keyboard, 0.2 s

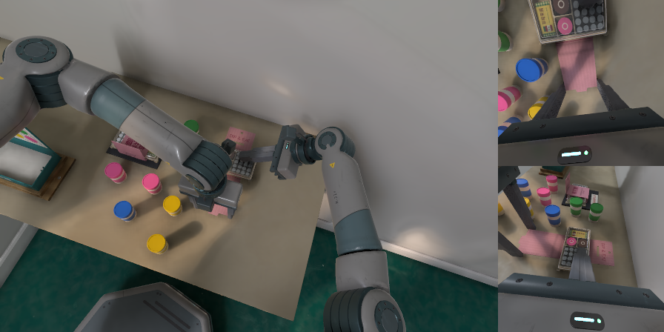R 30 731 367, -73 65 22, 28 0 96, 0. L -47 751 226, 0 100 0, 96 0 -28, 79. Base. Camera 1566, 5 91 42, 100 -6 0

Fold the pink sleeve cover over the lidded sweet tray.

L> d1 r12 w2 x3
